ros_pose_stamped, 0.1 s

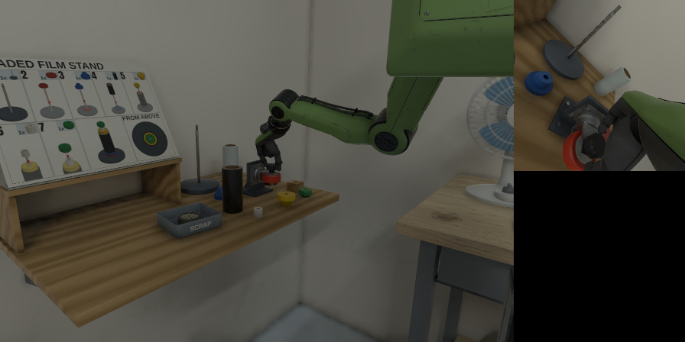R 536 -428 1002, -11 -27 -96, 91 -41 1, 29, tips 15 16 124, 15 77 125, 6 44 74, -10 40 66. Base. Camera 36 536 1257, 48 -84 -25, -87 -50 0
pose: {position: {x: 0.5357, y: -0.4275, z: 1.0024}, orientation: {x: 0.829, y: 0.539, z: -0.121, w: 0.084}}
gripper: {position: 0.0287}
thumb: {thumb_x: 0.0145, thumb_y: 0.0165, thumb_z: 0.1242}
index: {index_x: 0.0147, index_y: 0.0767, index_z: 0.1253}
middle: {middle_x: 0.0061, middle_y: 0.0435, middle_z: 0.0737}
ring: {ring_x: -0.0098, ring_y: 0.0399, ring_z: 0.0657}
base: {forward: 0.0000, left: 0.0000, turn_left: 0.000}

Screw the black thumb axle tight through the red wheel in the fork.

pose: {position: {x: 0.5354, y: -0.4262, z: 1.0009}, orientation: {x: 0.744, y: 0.631, z: -0.165, w: 0.145}}
thumb: {thumb_x: 0.0145, thumb_y: 0.0161, thumb_z: 0.1241}
index: {index_x: 0.0146, index_y: 0.0765, index_z: 0.1253}
middle: {middle_x: 0.0061, middle_y: 0.0436, middle_z: 0.0739}
ring: {ring_x: -0.0098, ring_y: 0.0399, ring_z: 0.0655}
